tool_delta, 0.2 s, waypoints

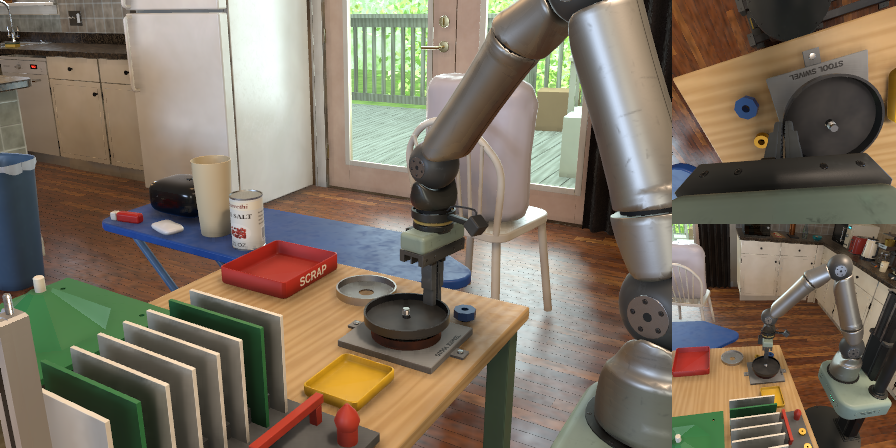R 147 478 1051, 1 100 0, -70 1 -71, 3. Base. Camera 533, -1 32 95, 100 2 0

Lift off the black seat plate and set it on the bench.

R500500485499500500497 B500500500
